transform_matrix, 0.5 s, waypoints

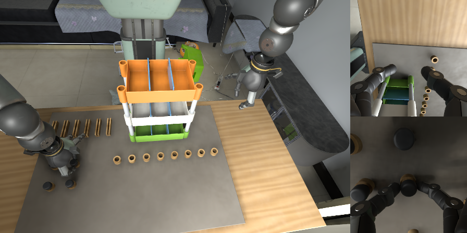R 514 -277 799, -6 0 -100, -100 0 6, 24, tips 0 -22 145, 23 101 130, 0 20 146, -23 103 129. L 401 337 987, 0 0 -100, 100 -1 0, 38, tips 0 29 145, 23 -103 129, 0 -27 147, -23 -102 129. Base. Camera 778 10 1458, -55 14 -82, 12 99 9
right matrix: -0.004 -0.998 -0.057 0.514 -1.000 0.004 -0.005 -0.277 0.005 0.057 -0.998 0.799; gripper: 0.024; thumb: 0.000 -0.022 0.145; index: 0.023 0.101 0.130; middle: 0.000 0.020 0.146; ring: -0.023 0.103 0.129
left matrix: 0.011 1.000 0.000 0.401 1.000 -0.011 0.000 0.337 0.000 0.000 -1.000 0.987; gripper: 0.038; thumb: 0.000 0.029 0.145; index: 0.023 -0.103 0.129; middle: 0.000 -0.027 0.147; ring: -0.023 -0.102 0.129
base: 0.000 0.000 0.000

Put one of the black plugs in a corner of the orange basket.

right matrix: -0.004 -0.998 -0.056 0.514 -1.000 0.004 -0.005 -0.277 0.005 0.056 -0.998 0.805; gripper: 0.005; thumb: 0.000 -0.011 0.141; index: 0.023 0.097 0.135; middle: 0.000 0.003 0.140; ring: -0.023 0.097 0.134
left matrix: 0.011 1.000 0.000 0.400 1.000 -0.011 -0.001 0.337 -0.001 0.000 -1.000 0.987; index: 0.023 -0.102 0.129
